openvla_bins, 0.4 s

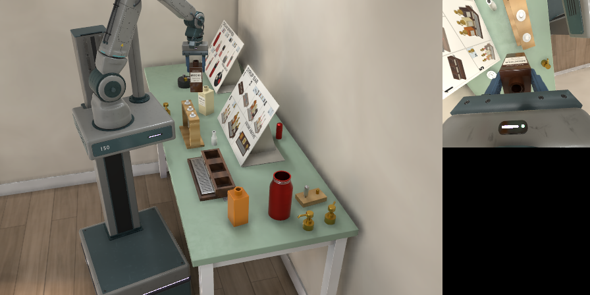R -112 -349 1995, 0 83 55, -100 1 -1, 56. Base. Camera 1077, -1 -84 -55

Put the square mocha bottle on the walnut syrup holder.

169 170 82 128 166 153 106 128 128 128
